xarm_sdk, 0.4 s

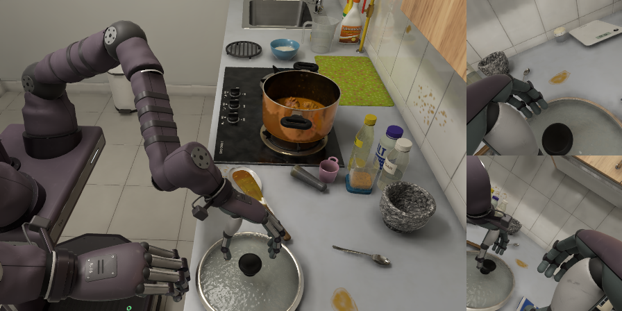R 519 -421 233, 38 19 -90, 88 22 42, 50, tips 15 9 140, 21 74 141, 4 75 141, -13 75 136, -27 78 121. L 671 -259 87, 8 -27 -96, -99 -9 -6, 82, tips 15 6 140, 21 -91 141, 4 -90 141, -12 -91 136, -27 -93 120. Camera 652 -721 771, -3 76 -65, 100 4 0
right.set_servo_cartesian([519.4, -421.2, 233.1, 155.0, -4.8, 106.5])
right.set_gripper_position(373)
right.move_thumb(15.2, 9.3, 139.7)
right.move_index(20.6, 74.0, 140.7)
right.move_middle(4.4, 74.8, 140.6)
right.move_ring(-12.8, 74.9, 135.7)
right.move_little(-27.3, 77.6, 121.1)
left.set_servo_cartesian([671.0, -258.8, 87.1, -176.4, -15.7, -85.8])
left.set_gripper_position(611)
left.move_thumb(15.1, 6.3, 139.8)
left.move_index(21.0, -91.3, 140.8)
left.move_middle(4.1, -90.5, 140.5)
left.move_ring(-12.4, -91.2, 135.9)
left.move_little(-27.3, -92.8, 120.4)

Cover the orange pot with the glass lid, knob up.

right.set_servo_cartesian([519.6, -421.4, 233.0, 155.0, -4.8, 106.5])
right.set_gripper_position(376)
right.move_thumb(15.2, 9.2, 139.7)
right.move_index(20.2, 74.0, 140.6)
right.move_little(-27.2, 77.7, 121.1)
left.set_servo_cartesian([672.4, -262.6, 46.2, -176.4, -15.8, -85.7])
left.set_gripper_position(550)
left.move_thumb(15.1, 3.3, 139.7)
left.move_index(21.0, -86.4, 140.8)
left.move_middle(4.1, -87.4, 140.6)
left.move_ring(-12.4, -87.2, 135.9)
left.move_little(-27.3, -90.0, 120.4)
